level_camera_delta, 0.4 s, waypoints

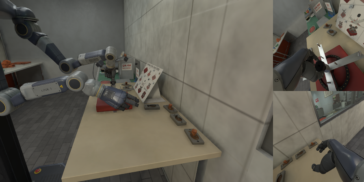R -25 244 572, 55 57 61, 74 0 -67, 51, tips 15 14 124, 24 79 125, 6 79 125, -10 41 66, -21 39 60. L -174 265 980, 1 100 -1, 28 -1 -96, 20, tips 15 -22 124, 15 -70 125, 7 -44 71, -10 -40 63, -21 -39 57. Base. Camera 443, 0 33 95, 100 0 0

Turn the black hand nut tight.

R500500499500500500499t500500500i500500500m500500500r500500500l500500500 L500500501500570499485t501484496i502515497m500500495r500499495l501499497 B500500500
